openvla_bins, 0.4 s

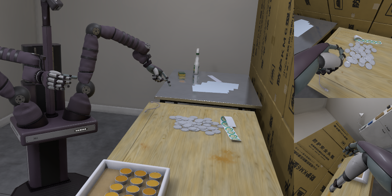R -340 -88 1451, 99 12 2, 0 14 -99, 114, tips 15 -24 137, 21 109 141, 4 109 141, -13 110 136, -28 111 118. L 78 -88 2123, 12 95 -30, -88 -3 -47, 0, tips 34 -89 105, 29 -118 140, 5 -31 67, -8 -30 61, -21 -30 56. Camera 727, 4 -96 -28

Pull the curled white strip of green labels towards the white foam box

128 128 128 128 128 128 255 128 128 128 128 128 128 128 128 128 128 128 128 128 128 128 227 127 142 201 165 115 0 128 128 128 128 128 128 128 128 128 128 128 128 128 128 128
